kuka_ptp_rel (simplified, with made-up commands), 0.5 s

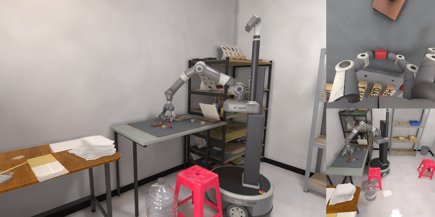R joints -16 55 -18 82 7 50 -14, 713 43 39, 6 -1 -100, 99 -15 6, 40, tips 0 -33 176, 30 123 159, 0 31 178, -30 125 157. Torso joints 742. Base. Camera 27 1887 491, 37 -91 -17, -93 -37 -1

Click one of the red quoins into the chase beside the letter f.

PTP_REL {A1 -0.02, A2 0.03, A3 -0.05, A4 -0.09, A5 -0.05, A6 0.14, A7 0.05}
GRIP(31.1)
SET_thumb({thumb_x 0.0, thumb_y 4.2, thumb_z 0.1})
SET_middle({middle_x 0.0, middle_y -5.5, middle_z 0.8})
